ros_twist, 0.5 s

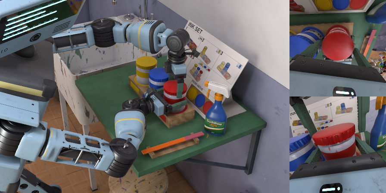R 651 97 947, 96 29 0, 29 -96 -2, 101. L 642 93 996, -1 1 -100, 0 -100 -1, 105. Base. Camera 247 -1121 1854, 18 79 -58, 98 -22 0

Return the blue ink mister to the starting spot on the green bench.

right_twist: {linear: {x: -0.150, y: -0.049, z: 0.010}, angular: {x: -0.01, y: 0.02, z: 0.04}}
right_gripper: {position: 0.101}
left_twist: {linear: {x: -0.016, y: 0.013, z: 0.103}, angular: {x: 0.00, y: 0.00, z: 0.00}}
left_gripper: {position: 0.105}
cmd_vel: {linear: {x: 0.000, y: 0.000}, angular: {z: 0.000}}
